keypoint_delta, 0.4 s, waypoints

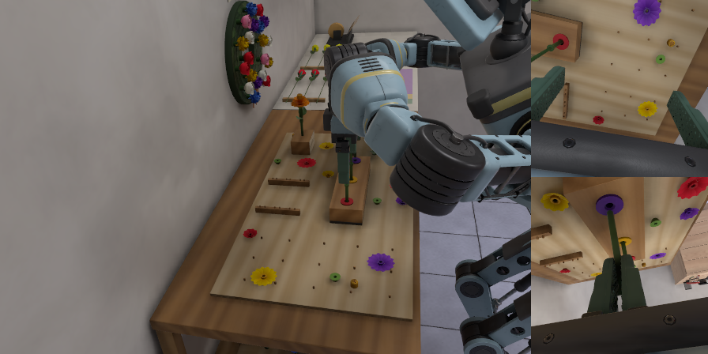R 184 609 1156, -19 72 -67, 96 0 -27, 6. L 118 502 839, 0 100 1, -26 0 -96, 110. Base. Camera 1545, -5 53 85, 99 10 0

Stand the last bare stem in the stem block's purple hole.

R500511499505500498496500501 L500500500 B500500500
